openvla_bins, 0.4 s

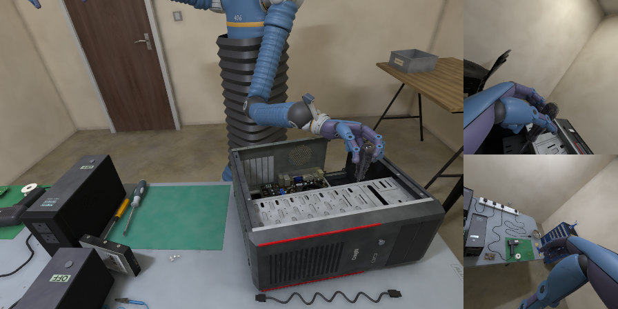R -558 -502 805, 10 83 55, -76 42 -50, 116, tips 15 -27 139, 23 111 142, 6 111 142, -11 112 137. L 316 5 593, 2 71 -70, -99 13 10, 29, tips 16 -22 145, 24 -66 142, 7 -65 142, -9 -36 58. Camera 598, -9 -83 -55

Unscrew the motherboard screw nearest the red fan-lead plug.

128 128 128 128 128 128 255 128 128 128 128 128 128 128 128 128 128 128 128 128 127 128 126 113 115 30 128 129 128 128 127 128 128 127 128 128 128 128
